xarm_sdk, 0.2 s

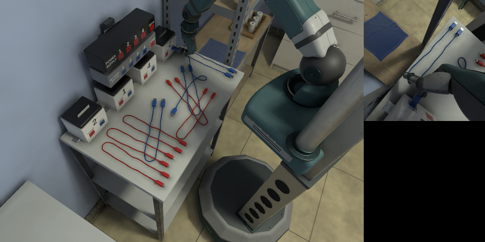R 630 46 36, 66 19 -73, -69 -24 -68, 0, tips 74 45 108, 20 41 118, 7 46 120. Base. Camera -109 656 841, 42 -38 -82, -61 -79 5
arm.set_servo_cartesian([629.6, 46.5, 35.7, -136.7, -1.4, -72.3])
arm.set_gripper_position(0)
arm.move_thumb(74.0, 44.5, 107.8)
arm.move_index(20.4, 41.2, 117.6)
arm.move_middle(6.8, 45.7, 119.7)
base.move(0.0, 0.0, 0.0)

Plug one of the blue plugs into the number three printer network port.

arm.set_servo_cartesian([639.4, 47.1, 34.8, -136.2, -1.4, -72.8])
arm.move_thumb(74.5, 44.6, 107.5)
arm.move_index(20.9, 51.2, 121.7)
arm.move_middle(4.7, 40.2, 113.2)
base.move(0.1, 0.0, 0.0)
